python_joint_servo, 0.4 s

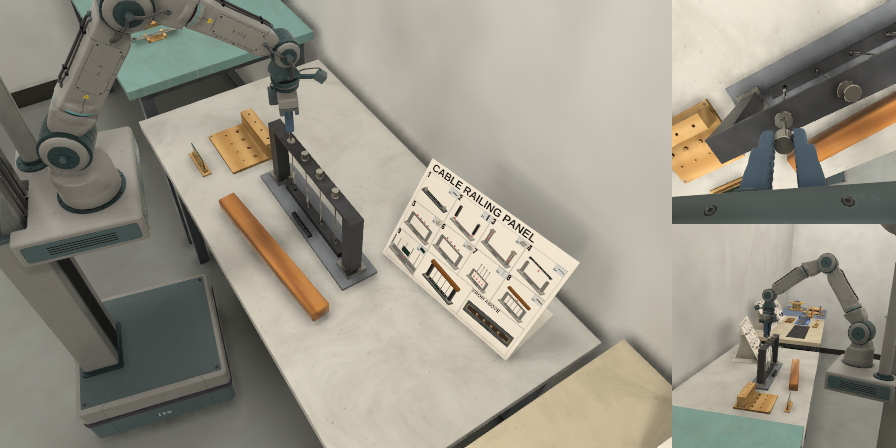R joints 9 29 13 100 -8 52 -164, 574 9 281, 1 0 -100, -15 -99 -1, 16. Torso joints 604. Base. Camera 350 -1079 1220, 19 60 -77, 95 -31 0
arm.servo_j([0.162, 0.505, 0.234, 1.743, -0.138, 0.903, -2.859])
arm.gripper.move(0.016)
torso.move(0.604)
base.move(0.000, 0.000, 0.000)

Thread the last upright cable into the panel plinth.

arm.servo_j([0.159, 0.538, 0.230, 1.766, -0.151, 0.848, -2.848])
arm.gripper.move(0.007)
